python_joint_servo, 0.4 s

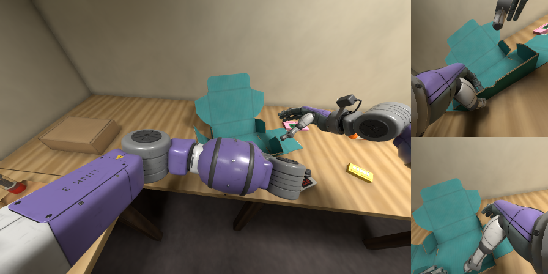R joints 65 80 -47 112 74 -34 70, 529 -270 152, 19 68 -70, 94 -33 -7, 96, tips 15 -21 118, 21 115 119, 4 115 120, -12 116 116. L joints 92 -7 -97 95 19 -110 109, 451 -142 51, 25 6 -97, -94 -22 -25, 19, tips 15 -30 124, 21 -64 125, 4 -64 125, -12 -64 121. Torso joints 440. Base. Head 0 46. Camera 163 0 474, 69 0 -72, 0 -100 0
right.servo_j([1.127, 1.391, -0.821, 1.963, 1.295, -0.592, 1.214])
right.gripper.move(0.096)
right.move_thumb(0.015, -0.021, 0.118)
right.move_index(0.021, 0.115, 0.119)
right.move_middle(0.004, 0.115, 0.120)
right.move_ring(-0.012, 0.116, 0.116)
left.servo_j([1.610, -0.126, -1.691, 1.654, 0.334, -1.912, 1.895])
left.gripper.move(0.019)
left.move_thumb(0.015, -0.030, 0.124)
left.move_index(0.021, -0.064, 0.125)
left.move_middle(0.004, -0.064, 0.125)
left.move_ring(-0.012, -0.064, 0.121)
torso.move(0.440)
base.move(0.000, 0.000, 0.000)
head.move(-0.001, 0.804)

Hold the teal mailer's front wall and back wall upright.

right.move_thumb(0.015, -0.022, 0.118)
right.move_index(0.021, 0.115, 0.118)
right.move_middle(0.004, 0.115, 0.121)
left.gripper.move(0.005)
left.move_thumb(0.015, -0.036, 0.124)
left.move_index(0.021, -0.054, 0.126)
left.move_middle(0.004, -0.055, 0.126)
left.move_ring(-0.012, -0.056, 0.122)
head.move(0.000, 0.804)
